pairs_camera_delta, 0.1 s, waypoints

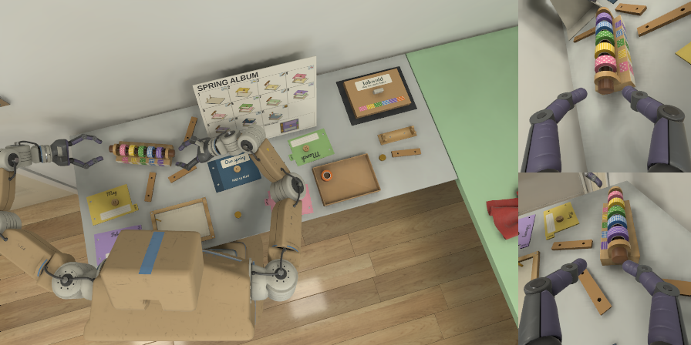R -282 -60 1222, -86 16 49, 7 -91 42, 46, tips 0 -31 146, 0 31 147. L -581 -80 1226, 80 -11 58, -7 96 27, 45, tips 0 31 146, 0 -30 147. Base. Camera 1264, 1 -24 -97

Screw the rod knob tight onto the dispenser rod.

R: position x=+18 y=+23 z=-31 rotation rx=+0.0 ry=-0.5 rz=+0.1 grip=+1 thumb thumb_x=+0 thumb_y=+0 thumb_z=+0 index index_x=+0 index_y=+0 index_z=+0 | L: position x=+0 y=+23 z=-32 rotation rx=-0.1 ry=+0.0 rz=+0.2 | base forward=+0 left=+1 turn_left=+0.0
